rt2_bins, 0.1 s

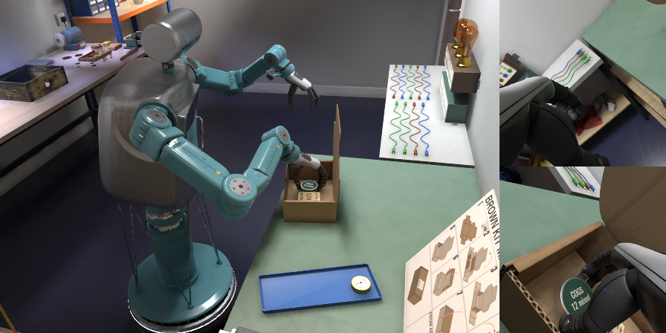R 546 -88 782, 0 0 -100, 99 14 0, 51, tips 15 15 124, 21 81 125, 4 80 125. L 546 291 903, 0 0 -100, -97 25 0, 66, tips 15 -6 124, 21 -87 125, 4 -87 125. Base. Camera 468 -1247 1582, -8 85 -52, 100 5 -8

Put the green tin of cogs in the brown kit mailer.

0 128 128 128 128 128 128 156 126 124 128 128 130 128 128 129 128 128 128 128 128 128 128 80 128 128 128 128 128 128 128 128 128 128 128 128
